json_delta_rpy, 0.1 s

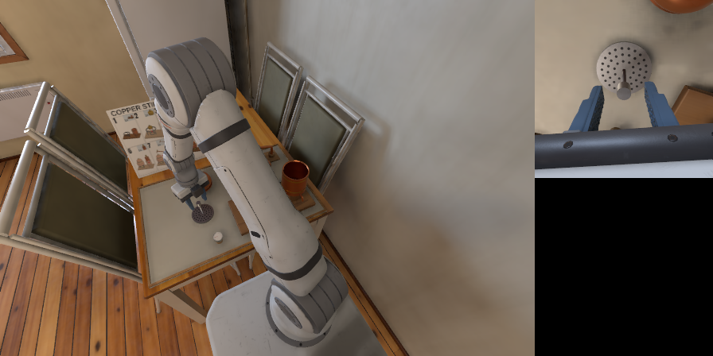R 513 156 96, 0 0 -100, 39 -92 0, 46. Camera -6 117 772, 58 -27 -77, -42 -91 0

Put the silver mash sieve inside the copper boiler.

{"arm": {"position": {"x": 0.0, "y": 0.1, "z": -2.6}}}
